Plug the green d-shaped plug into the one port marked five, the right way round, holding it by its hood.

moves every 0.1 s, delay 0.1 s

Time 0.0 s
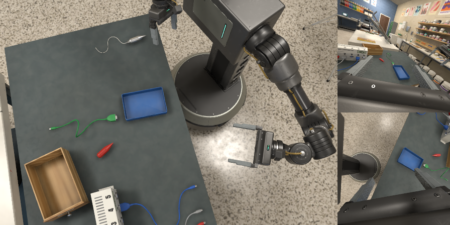C574 R500764405508590457442470425110e485661484 L557754298402507518517491598110e653796319

hold
B501500503
B504500512
B509500525
L500500499 B513500538
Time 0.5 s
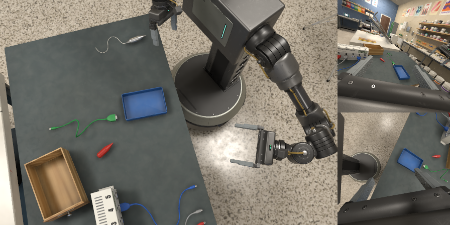C574 R500764400510590458446469422110e482661479 L563754296401507513512491599110e656796321

L500501498 B517501549
R500500498 L501501499 B520501558
B523501565
L501500500 B525502571
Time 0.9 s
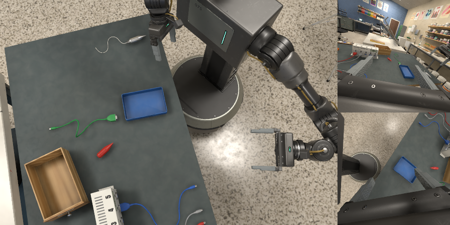C574 R503764381518590460461470413110e471661458 L583754291400507495494491599110e669796332

B527502575
B528502577
B527502575
B525502573
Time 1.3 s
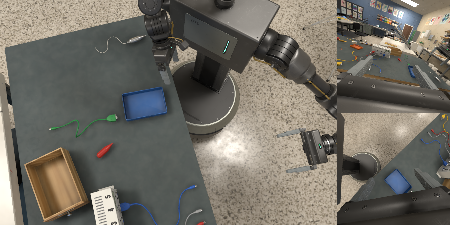C574 R509764361526590465479470407110e462661426 L606754289404507474474491596110e684796349

B524502568
B522501561
B519501553
B516501546
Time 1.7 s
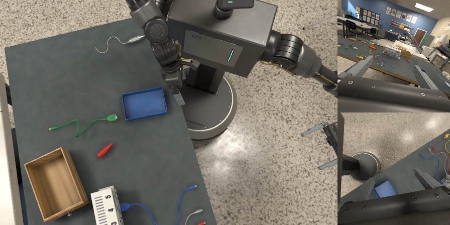C574 R519764344532590470497470405110e461661399 L628754292410507457456491589110e693796365

B512501534
L499499501 B508501522
hold
R498500502 L498499500
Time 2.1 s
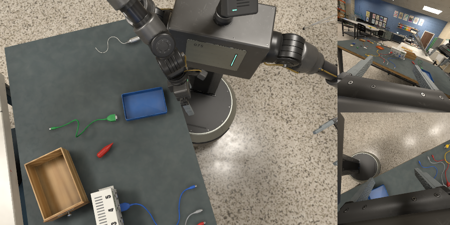C574 R524764338534590473504470405110e461661389 L636754294414507450450490586110e695796372

hold
hold
hold
R501500499
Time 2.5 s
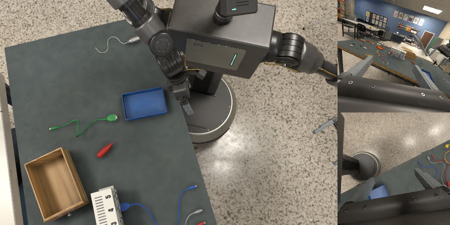C574 R523764339534590473504470405110e461661389 L636754294413507450450491586110e695795372

hold
hold
hold
hold
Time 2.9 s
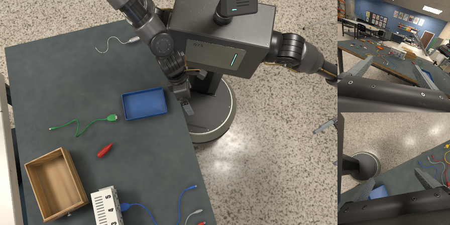C574 R523764339534590473504470405110e461661389 L636754294413507450450491586110e695796372

hold
R491504497501500500500e503498503 B500500500
R481509495502499499493e504498504
R469514492503498499500e479508492
R461518490504498499488e447525479
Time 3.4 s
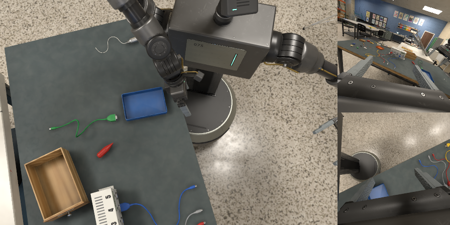C574 R519766337535590475505471404107e459662389 L636754294413507450450491586110e695796372

R454522489505498498500e429539475
R452523489505498498495e428546480
R453524492505498499500e433551487
R455524495505498500495e439554493
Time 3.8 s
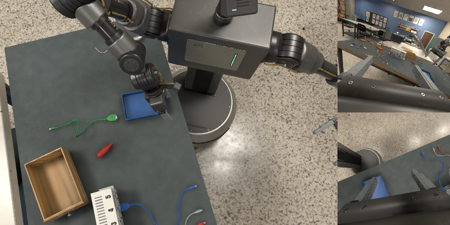C574 R500775333538591482507478403093e429680380 L635754293413507450450491586110e695796372

R455525497505498500500e445556499
R454526498505498499494e453554504
R454527500505498499500e460553508
R454527502505497499495e465553510
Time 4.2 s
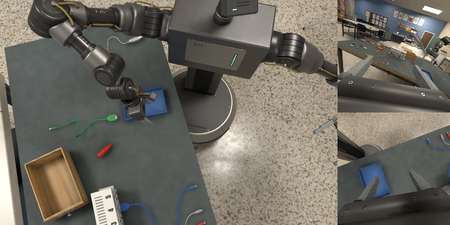C574 R481786331540591490510485402082e408704381 L636754294413507450450491586110e695795372

R455528505505497500500e471551512
R457528507505498500495e477546513
R458529508505498499500e481542514
R457529510505498499495e486531515
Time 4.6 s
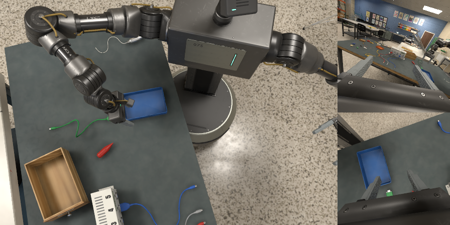C574 R462798334542591498514492401072e398724387 L636754294413507450450491586110e695795372

R458529511505498500500e490523513
R462526511504498500500e493522510
R470522510503498500500e495517508
R479516507503499500500e497510504
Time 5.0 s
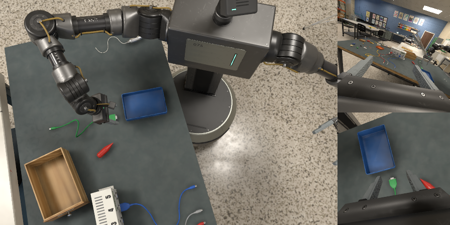C574 R445810338543590506517498401067e394733392 L636754294413507450450491586110e695796372

R488508503
R496502501500499501497
R500500500500499501497
R501499500500500500500
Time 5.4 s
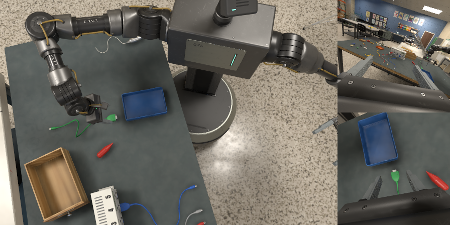C574 R441813340543590508518500402064e394735392 L636754294413507450450491586110e695796372

hold
hold
hold
hold
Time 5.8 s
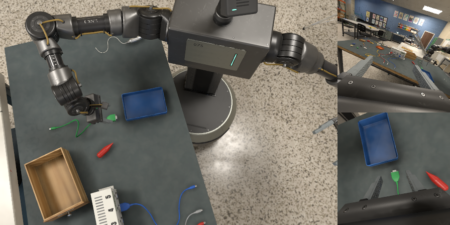C574 R441813340543590508518500402064e394735392 L636754294413507450450491586110e695796372

R500508500500500500497
R500516500500500500491
R500525500
R500528500500500500490
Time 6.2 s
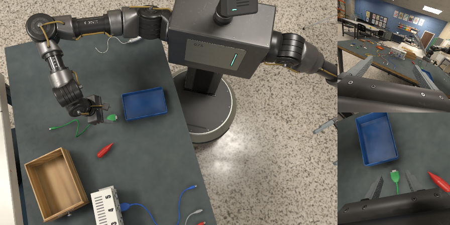C574 R441819339543590508518500402055e394737391 L636754294413507450450491586110e695796372

R500527501
R501521501500500500496
R501517501
R500514500
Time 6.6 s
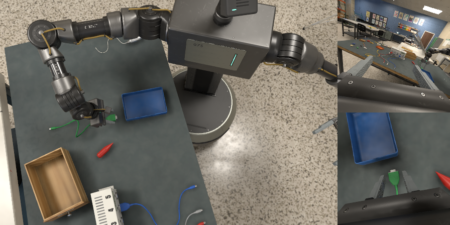C574 R442829340543590509518501402047e394741388 L636754294413507450450491586110e695796372

R499508500
hold
R500500500
hold
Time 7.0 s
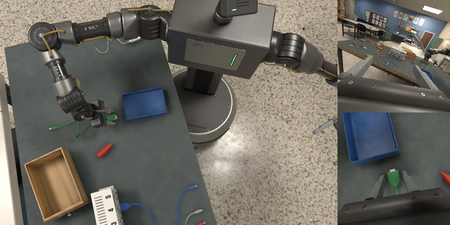C574 R441831340543590508518500402047e394742388 L636754294413507450450491586110e695796372

hold
R500500500500500500460
R500500500500500500460
R500500500500500500460
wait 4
R500499500500500500466
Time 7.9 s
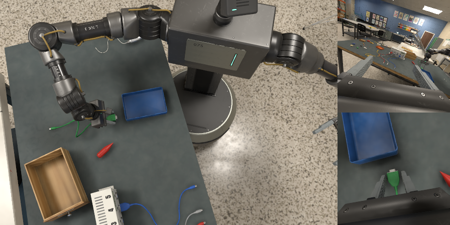C574 R441831340543590508518500402030e394742388 L636754294413507450450491586110e695796372

hold
hold
R500495500
R500487500499501500500
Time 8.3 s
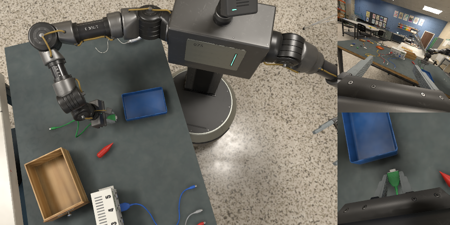C574 R441830340543590508518500402030e394741388 L636754294413507450450491586110e695796372

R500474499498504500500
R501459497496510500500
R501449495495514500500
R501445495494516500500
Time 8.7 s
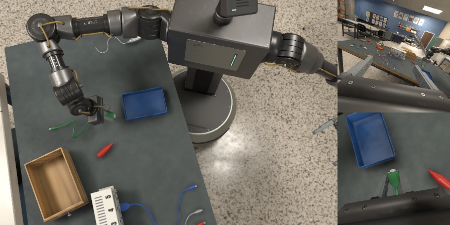C574 R441814338543590498505495400030e392739398 L636754294413507450450491586110e695796372

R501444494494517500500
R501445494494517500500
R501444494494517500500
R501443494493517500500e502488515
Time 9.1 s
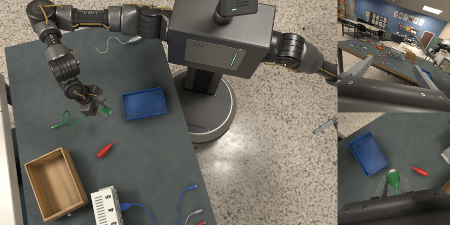C574 R442791336540589478480485403030e392736408 L636754294413507450450491586110e695796372

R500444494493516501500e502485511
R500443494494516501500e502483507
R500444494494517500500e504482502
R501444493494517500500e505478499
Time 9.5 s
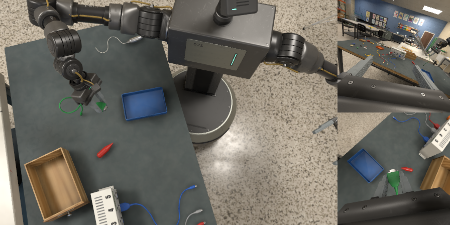C574 R442764333531586459455475414030e393730411 L636754294413507450450491586110e695796372

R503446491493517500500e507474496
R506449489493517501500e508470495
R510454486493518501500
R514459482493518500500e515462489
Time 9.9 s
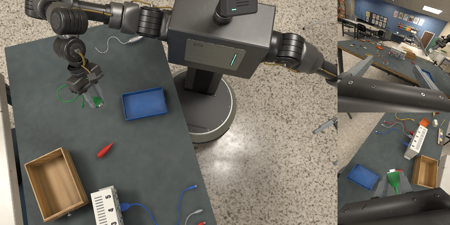C574 R444745329520582446437468429030e397717409 L636754294413507450450491586110e695796372

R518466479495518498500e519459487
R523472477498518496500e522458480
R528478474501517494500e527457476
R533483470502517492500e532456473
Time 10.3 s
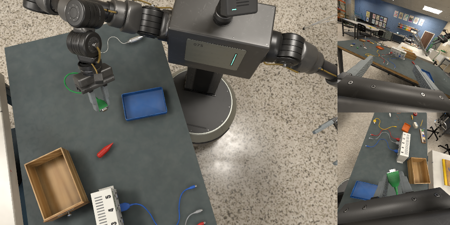C574 R453733319509579439420470449030e406699401 L636754294414507450450491586110e695796372

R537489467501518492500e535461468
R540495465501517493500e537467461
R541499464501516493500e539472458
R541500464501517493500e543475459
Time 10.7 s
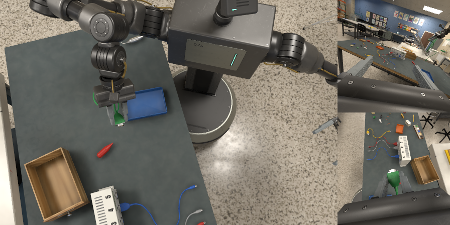C574 R472730303501580440405482473030e422684386 L636754294414507450450491586110e695795372

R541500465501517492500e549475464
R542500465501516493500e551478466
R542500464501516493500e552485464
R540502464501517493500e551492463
